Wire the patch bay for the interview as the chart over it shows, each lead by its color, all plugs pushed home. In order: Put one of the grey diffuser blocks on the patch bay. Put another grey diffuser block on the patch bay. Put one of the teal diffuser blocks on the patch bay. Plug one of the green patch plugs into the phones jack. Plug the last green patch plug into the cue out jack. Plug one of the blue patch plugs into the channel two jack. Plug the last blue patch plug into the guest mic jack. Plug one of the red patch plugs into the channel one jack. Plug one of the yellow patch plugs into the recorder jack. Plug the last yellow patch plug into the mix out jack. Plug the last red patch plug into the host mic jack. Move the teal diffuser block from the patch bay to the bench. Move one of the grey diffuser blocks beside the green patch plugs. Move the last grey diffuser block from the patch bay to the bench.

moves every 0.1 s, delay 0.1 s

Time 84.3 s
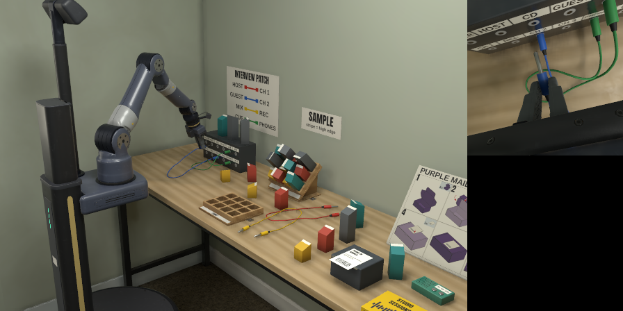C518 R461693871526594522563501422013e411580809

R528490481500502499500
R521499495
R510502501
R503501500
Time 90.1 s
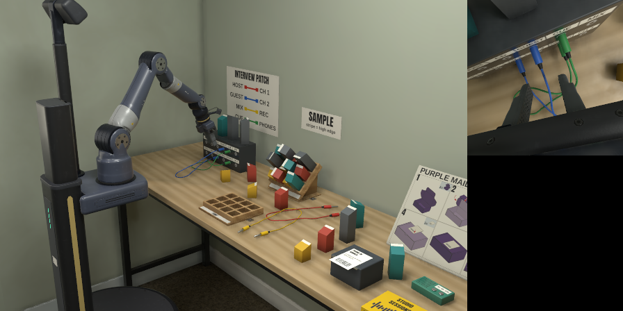C518 R471687863530594517551500414040e413577802

R465504469500514500500
R473504475500511501500
R481503482500508501500
R490501491
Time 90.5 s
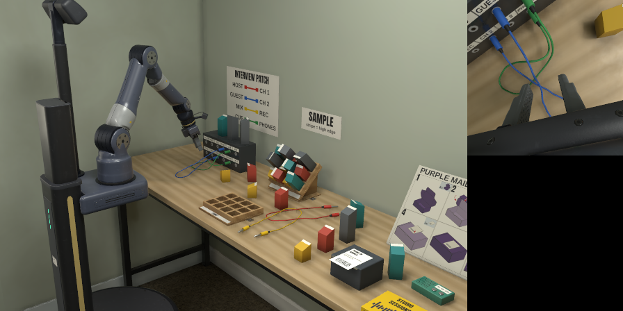C518 R458688852533594512534500406040e405571797

hold
hold
hold
hold
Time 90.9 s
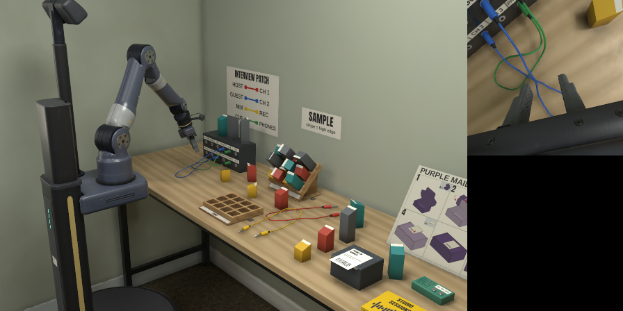C518 R454689848533594510530500405040e404570797

hold
B500498500
B500492500
B501482500
B502472500
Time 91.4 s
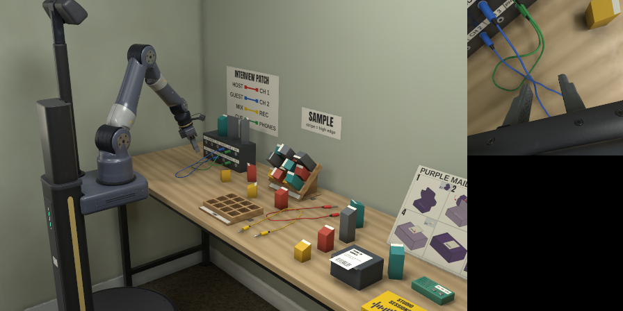C518 R455689847533594510530500405040e405570796

B502464500
B502458500
B502451500
B503444500
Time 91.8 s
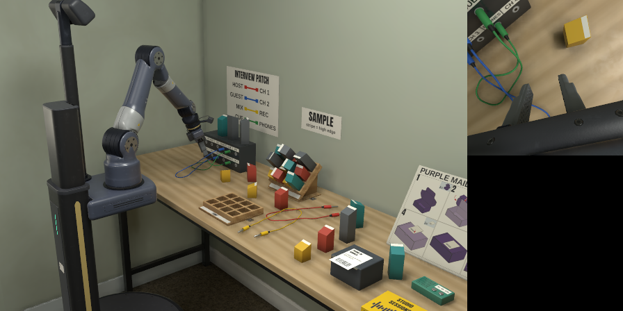C518 R467689834533594510530500405040e415570784

B503439500
B504435500
B504433500
B503432501
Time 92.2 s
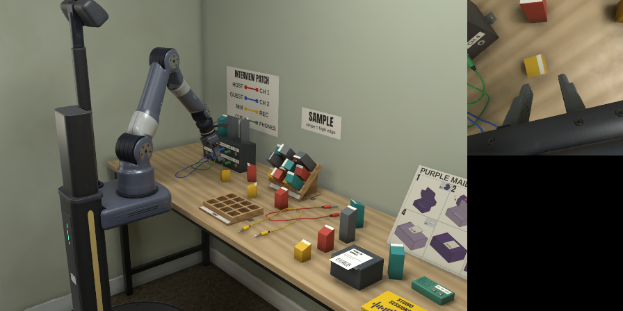C518 R485689813533594510530500405040e432570764

B503431501
B504434500
B504436500
B503441500
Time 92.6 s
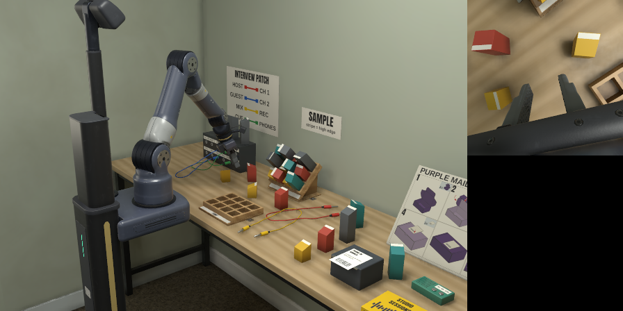C518 R504689791533594510530500405040e452570742

B502446500
B502452500
B502458500
B502467500
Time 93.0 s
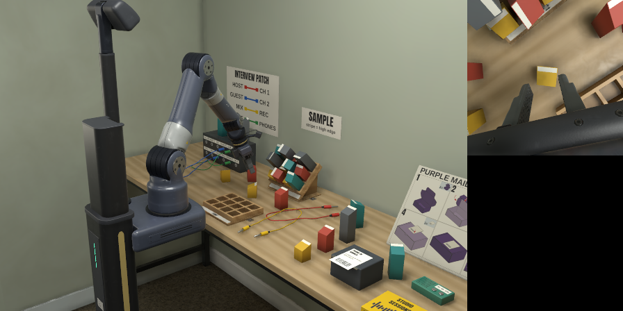C518 R519689773533594510530500405040e467570723

B501476500
B501485500
hold
hold
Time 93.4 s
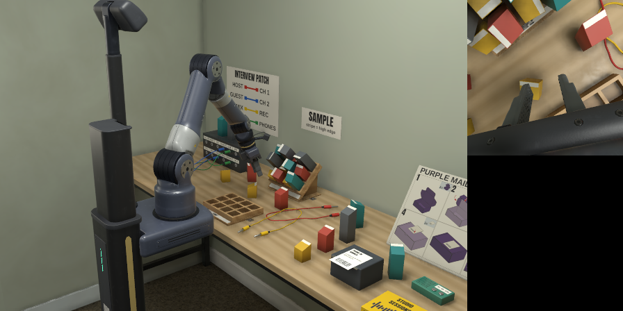C518 R525689766532594510530500405040e475570715

hold
hold
hold
R508500488
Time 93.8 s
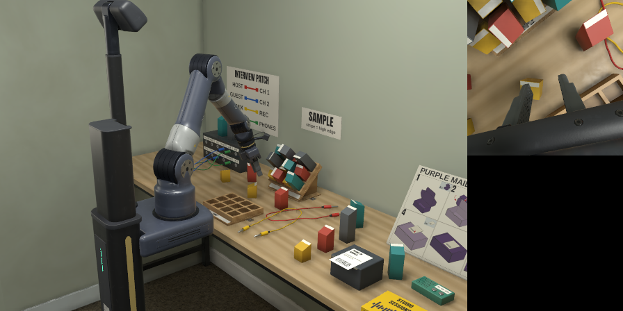C518 R525689766533594510530500405040e475570715

R518501475
R526502466
R532502461
R537502459
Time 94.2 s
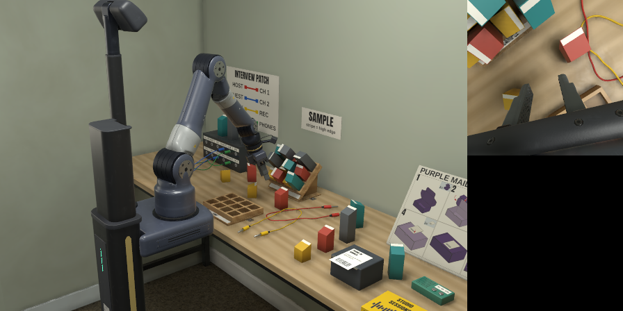C518 R532690757532594510530500405040e478569711

R539502461
R541502464
R544502467
R546503471
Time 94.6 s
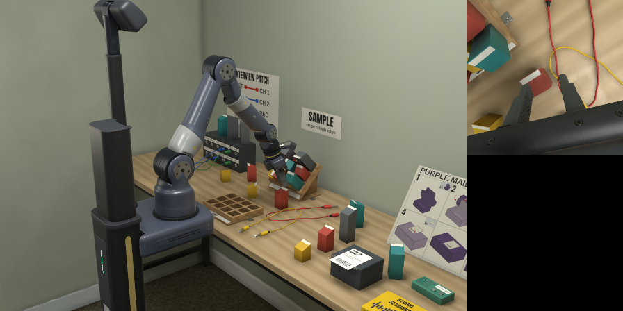C518 R551691739532594511530501405040e487570703

R547502475
R550502479
R551502483
R552502486
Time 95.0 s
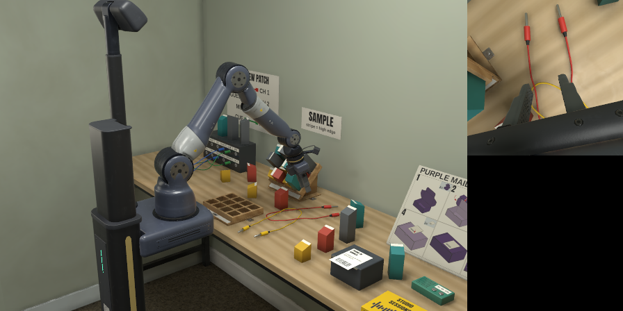C518 R570692730532594511530501405040e499575699

R551503488
R549509489
R540516491
R523522494
